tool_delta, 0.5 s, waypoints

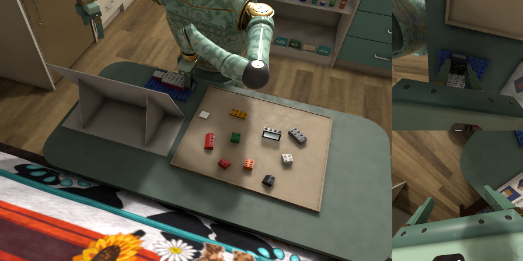R -393 775 1167, 0 100 0, 64 0 -77, 110. L -8 915 1023, 0 100 0, -38 0 -92, 30. Base. Camera 957, 2 77 64, 100 -2 0

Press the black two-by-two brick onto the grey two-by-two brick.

R501501499499500500500 L502501493500501500512 B500500500
